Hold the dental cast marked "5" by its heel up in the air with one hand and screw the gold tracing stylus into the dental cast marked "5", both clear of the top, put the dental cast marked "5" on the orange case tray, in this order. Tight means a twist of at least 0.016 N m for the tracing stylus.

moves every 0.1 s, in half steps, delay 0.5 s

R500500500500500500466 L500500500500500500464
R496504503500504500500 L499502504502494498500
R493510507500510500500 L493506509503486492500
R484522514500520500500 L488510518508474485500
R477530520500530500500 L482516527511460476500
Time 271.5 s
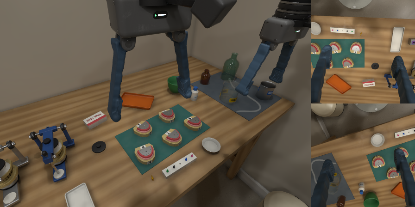C538 R570555347500600500411500455124e651505362 L498542309500600500411500454124e433501262

R469542527500542500500 L479518535514450470500
R464550533500550500500 L475520540515442465500
R459558536500556500500 L472522542517440463500
R457560540502560500500 L472522542517438461500
R455562541502562500500 L472522544514440460500
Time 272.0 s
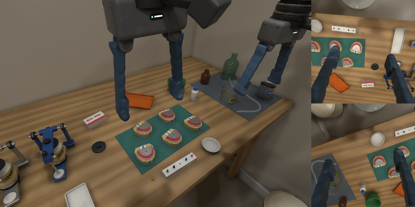C538 R569557348500600500409500459113e650506362 L497543310504600502414504449088e432503260

R455562541502562500500e460556506 L472520544510440458500
R453562541500562502500 L472520544508442454500
R453562541500564502500 L472520542505444451500
R453562541502564502500 L470520543503446449500
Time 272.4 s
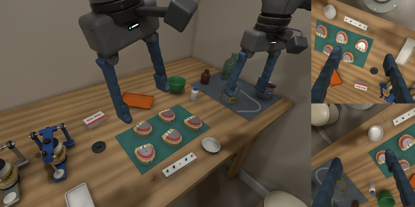C538 R564564352500600499402500482090e646511364 L494546316519597512435522428088e428512251

R455564541502564500500 L470520543503448449500
R455564541502562500500 L470520545501448447500
R455564541502562500500 L470520543498450446500
R453562541502562502500 L472520542496452442500
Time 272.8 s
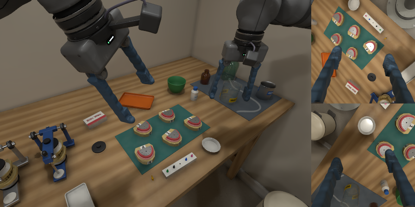C538 R557574359501600499401501516090e639519365 L489549323534590527468538413088e426520239

R455564541502562502500 L472520542493456440500
R461566536502556502500e460556488 L470518543491460439500
R468570529502544500500e466558487 L470518543489462439500
R477570520502530500500 L469518541489464439500
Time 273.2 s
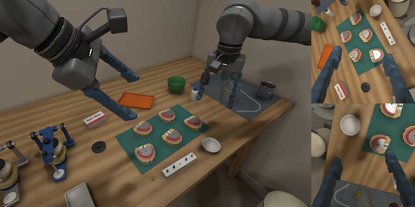C538 R550584365501600499413501549090e633527365 L485553330548579539505542409088e426524229

R488564512 L469518539489464441500
R495552505 L473516534491470449500
R498540502 L480512527494476460500
R500526500500500502500 L486508518496484474500
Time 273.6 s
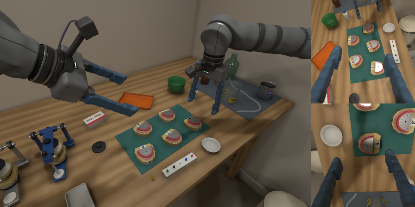C538 R544592371500600500432501573090e626535364 L481555336558565549536533413088e427527223

R500514500
hold
R500502500
hold
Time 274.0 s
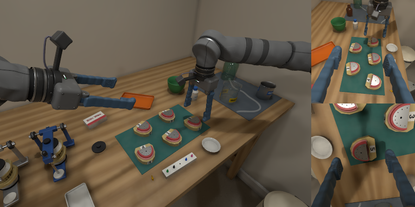C538 R540604374501600500445500583090e622542362 L476558343567546558562509422088e427530222

hold
R500514498e500500500
R500528498500502500500e500500500
R500540498
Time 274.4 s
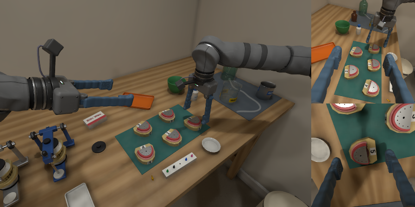C538 R540607374500600500445500583090e622544361 L475559345568539562567500426088e428531221

R500544500
R500546500
R500542500
R500538500
R500530500
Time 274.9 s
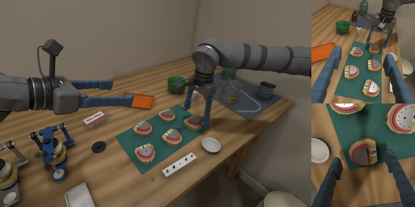C538 R540608374500600500445500583090e623544361 L475559345568539562568500426088e428531221

R500522500
hold
R500504500
hold
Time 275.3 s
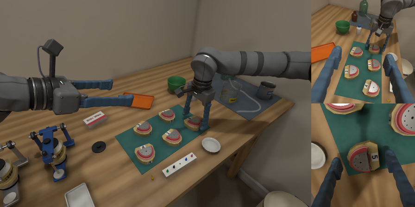C538 R540616374500600500446500584090e622547360 L475559345568539562568500426088e428531221

hold
R500500500500500500460
R500500500500500500460
R500500500500500500460
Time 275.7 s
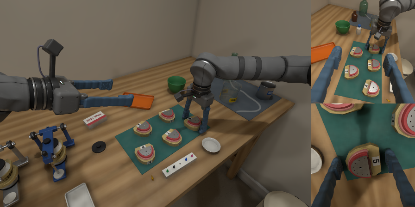C538 R540620374500600500446500584090e622549360 L475559345568539562568500426088e428531221

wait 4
R500500500500500500460
R500500500500500500490
R500500500500500500490
R500500500500500500490
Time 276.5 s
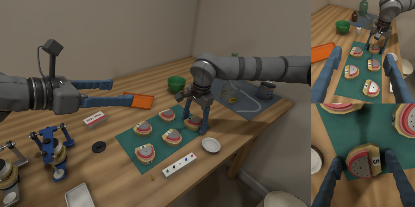C538 R540620374500600500446500584090e622549360 L475559345568539562568500426088e428531221

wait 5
R500480500 L508504503
R500456500 L517508508
R498422500500496500500 L530514512
R494398499500486500500 L541520516
R485398496500462500500 L552526523
R477412491500436498500e475434512 L560532526
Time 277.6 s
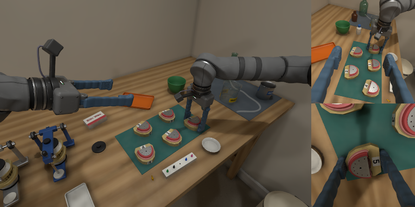C538 R540620374500600500446500584067e622549360 L475559345568539562568500426088e428531221

R468434488500416498500 L569534529
R464450489500406498500 L571534530
R462460489500402500500 L573536530
R462464489500402500500 L573536530
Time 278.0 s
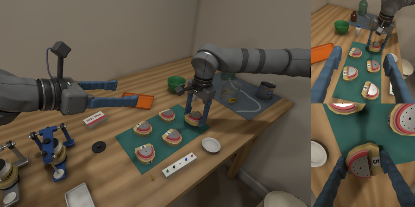C538 R540613374500600500445500583067e623543361 L477561346568539562568500426088e428533223

R462466487498402500500 L573536530500500500500e507524549
R462464487500402500500 L573536530
R462466489500402500500e463462495 L571534528
R462466489500402500500 L566534527
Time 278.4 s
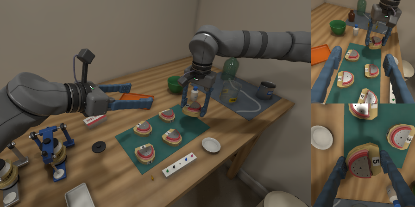C538 R535598373500600500416500555067e618533363 L488566351568539562567500426088e428537229

R462468489500404500500 L558530524
R464468491500410500500 L550526521
R473474492500428500500 L537518517
R481480495500446500500 L526512510500500500500
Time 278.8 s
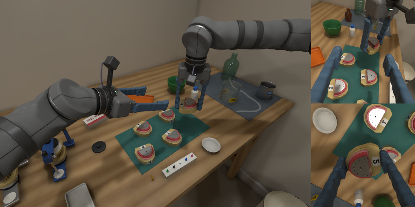C538 R530594371500600500401500511067e612525363 L498571355568539562567500426088e429542236

R487488496500468500500 L515506506
L508504503
hold
hold
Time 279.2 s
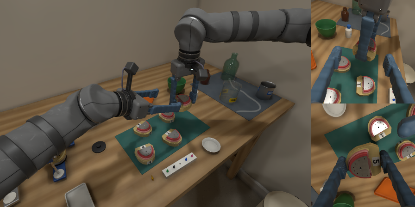C538 R524589369500600500409500459067e606519362 L509577359568539562567500426088e431546243

hold
hold
L510508511
L517514522
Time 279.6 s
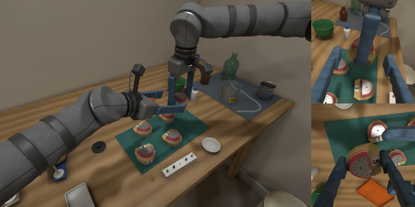C538 R521586368500600500425500434067e604516361 L513579361568539562567500426088e432547246

L524518529502500500500
L527518531
L526516527
L523514521
L516508514
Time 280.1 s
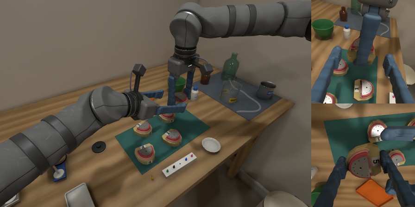C538 R521586368500600500426500433067e604516361 L513579361568539562567500426088e432547247

hold
L503502504
hold
hold
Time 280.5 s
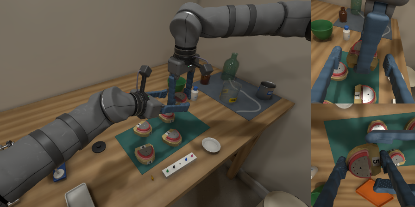C538 R521586368500600500425501433067e604516361 L517582366568538562567500426088e434550252

hold
L500500500500500500460
L500500500500500500460
L500500500500500500460
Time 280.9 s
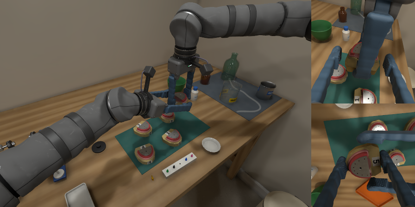C538 R521586368500600500425500433067e604516361 L519583368568538562567500426088e435551254

L500500500500500500460
L500500500500500500490
L500500500500500500490
L500500500500500500490
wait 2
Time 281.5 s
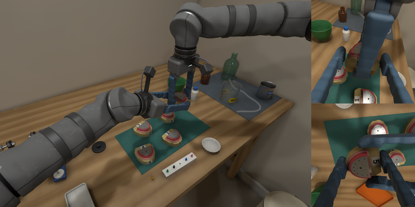C538 R521586369500600500425500433067e604516361 L520583368568538562567500426067e435551254

hold
hold
R500500500500498500521
hold
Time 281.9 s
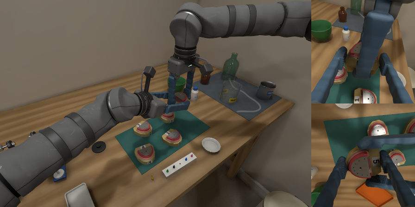C538 R521586368500600500425500433067e604516361 L520583368568538562567500426067e435551254

hold
L500498500
hold
hold
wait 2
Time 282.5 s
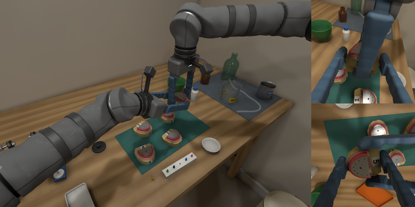C538 R521586369500600500426500433069e604516361 L520583368568539562567500426067e435551254

R502492500
R502476500
R500456500
R500438500
R500432500e502464498
R500440498
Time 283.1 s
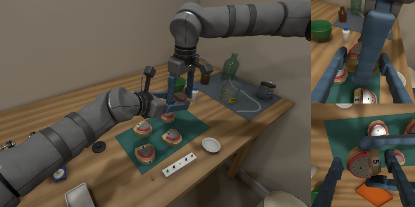C538 R521586368500600500426500433088e604516361 L520583368568539562567500426067e435551254

R500456498
hold
hold
R500496500
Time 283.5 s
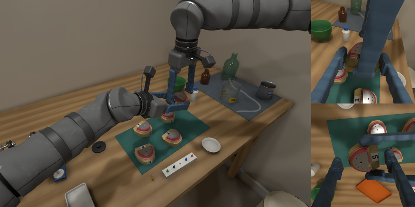C538 R521579368500600500426500433088e604512361 L520583368568539562567500426067e435551254

hold
hold
hold
R500480500500502500460 L484496488
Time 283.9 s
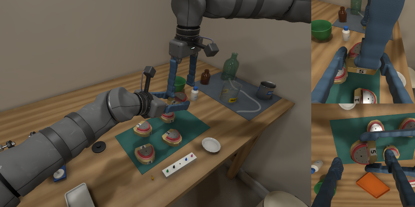C538 R521572368500600500426500433088e604508360 L520583368568539562567500426067e435551254

R500462498500506500460 L464492475
R494452487500528502460 L435486455
R488458473500552502500 L411482440
R480472462500576502460 L395478428
R477484455500588502465e479510495 L386476421
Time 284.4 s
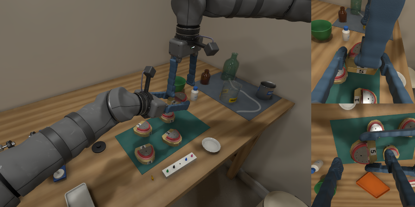C538 R521572368500600500426500433088e604508360 L520583368568539562567500426067e435551254

R477492453500596500500e475518494 L383476420
R477494453500598502500e473522494 L381476418
R477496451502600502500e473522492 L381474418
R477496451502600502500 L381474418
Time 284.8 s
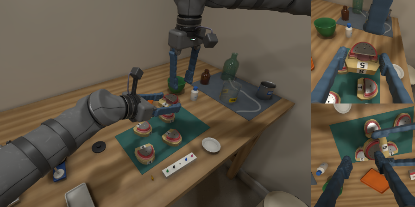C538 R520565366499600501416500446042e604505360 L509581361568539562568500426067e432549246

R477496451500602502500 L384474422
R477496451501602504500 L390476427
R475496451501600504500 L411480440
R477496451501600504500e468528486 L435486455
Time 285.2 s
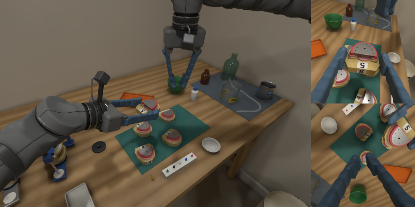C538 R517564360499600501401499488013e600506359 L493578350568539562568500426067e429542229

R475496451501600504500e465530485 L462490473500500500500
R477498451501600504500e465532485 L480496487
R477496451501600504500e465518485
R477496451501600504500e467510484
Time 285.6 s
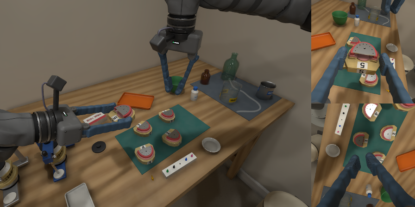C538 R512563351499600503412498548013e596509358 L473574336568539562567501426067e429532215

R477496451501600506500e469500482
R475496451501600506500e469498482
R475496451499600506500e469496482
R477496451499602506500e469494480
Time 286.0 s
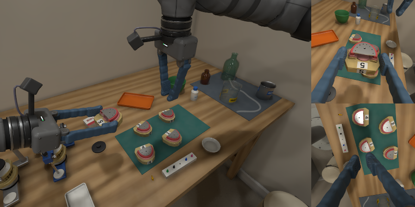C538 R508562343499600504450496587013e591514356 L466572332568539562567500426067e429527211

R477496451499602506500e471490480
R477496451499600506500e469494480
R477496451499600506500e469492478
R477500451499600508500e471492478
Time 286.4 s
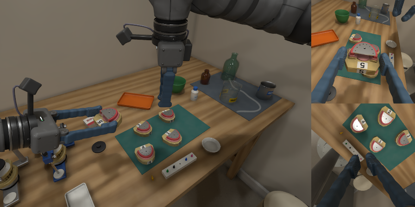C538 R505562336498600505503495600013e585515353 L466572332568539562567500426067e429526211

R477514451499600508500e471500478
R477534453499596508500e473510480
R482572462499574506500
R488604475501550504500
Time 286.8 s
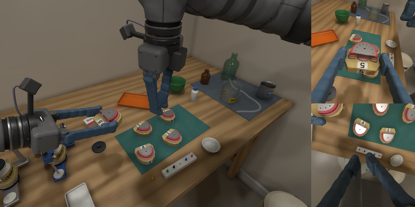C538 R501561328498600506555496584013e581513350 L466572332568539562567500426067e429526211

R494630487500526502500
R497640492e502578498
R499644496
R500642498
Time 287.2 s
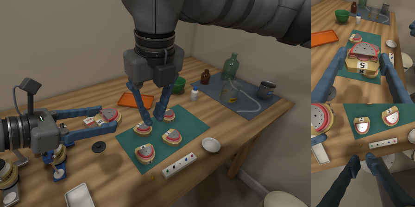C538 R497564320497600507590499544013e576513346 L466572332568539562567500426067e429526211

R500632500
R500620498
R500606500
R502596500
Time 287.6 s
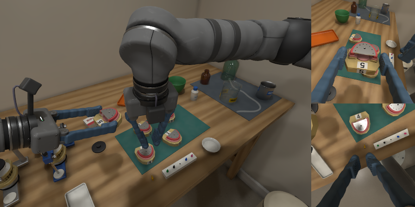C538 R496581318497600508596500529013e574524345 L466572332568539562567500426067e429526211

R500580498
R500564500
R500540500
hold
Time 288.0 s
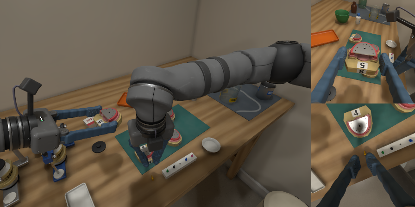C538 R496602318498600507596500529013e575536344 L466572332568539562567500426067e429526211

R500508500
hold
hold
hold
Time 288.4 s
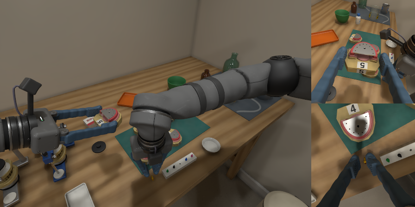C538 R496616318497600507596500529013e576544342 L466572332568539562567500426067e429526211

R502508500500502500500
R504516497500504498500
R504522499e498502498
R502522500e498496498
R500518500
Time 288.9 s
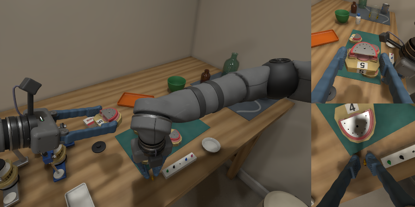C538 R496618318497600508596501529013e576546341 L466572332568539562567500426067e429526211

R500514500
hold
hold
hold
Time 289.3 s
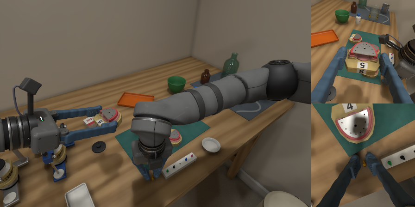C538 R496621318498600507596500528013e576547341 L466572332568539562567500426067e429526211

R500510500500500500494
R500510500500500500494
R500510500500500500494
hold
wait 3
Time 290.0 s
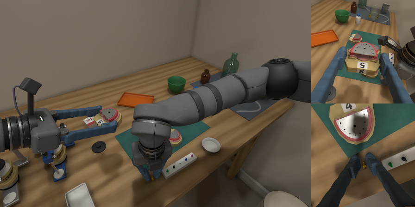C538 R496622318498600507596500527012e575546341 L466572332568539562567500426067e429526211

hold
hold
hold
hold
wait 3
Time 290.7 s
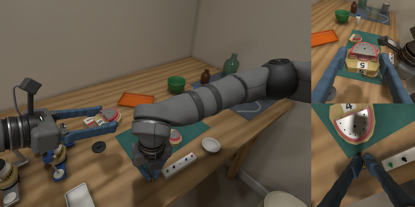C538 R496622318498600507596500528004e575546341 L466572332568539562567500426067e429526211

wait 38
R502504500
R502500500502500502500
R502496500
R502494500
R502492500
R500492500500500500495
hold
hold
hold
hold
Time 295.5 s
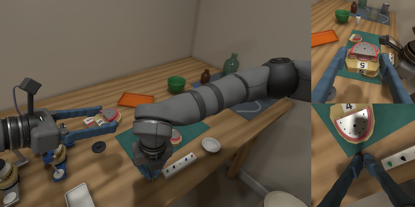C538 R496621318497600508596500528003e576546341 L466572332568539562567500426067e429526211

hold
R500496500500500500513
R500492500
R500492500
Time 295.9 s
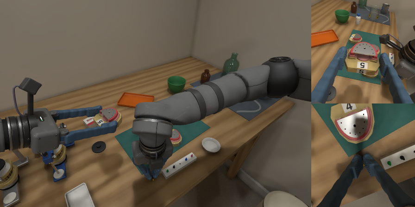C538 R496620318497600508596500528000e576545342 L466572332568539562567500426067e429527211

hold
hold
hold
hold
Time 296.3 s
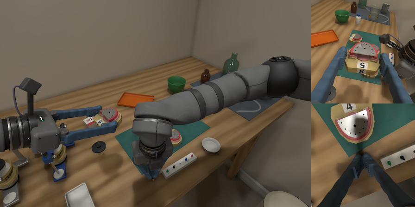C538 R496620318497600508596500528000e576545342 L466572332568539562567500426067e429527211

hold
hold
R500506500500502498500
R502512500498504498500
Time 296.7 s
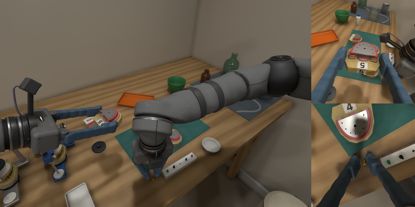C538 R496619318497600508596500528013e576544342 L466572332568539562567500426067e429526211

R502516498
R502518500
R502516500500502500500
R500514500
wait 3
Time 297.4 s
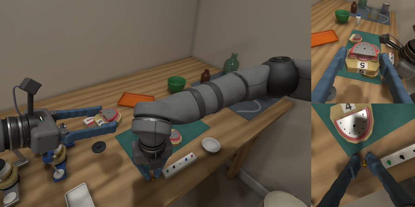C538 R496620318498600507596500527013e576545341 L466572332568539562567500426067e429526211

R500508500500500500494
R500508500500500500494
R500508500500500500494
hold
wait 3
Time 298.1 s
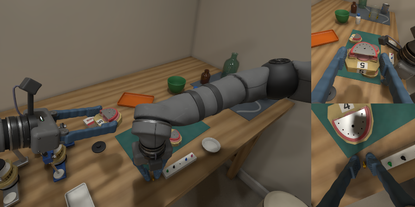C538 R497622318498600507597500526013e576546341 L466572332568539562567500426067e429526211

hold
hold
hold
hold
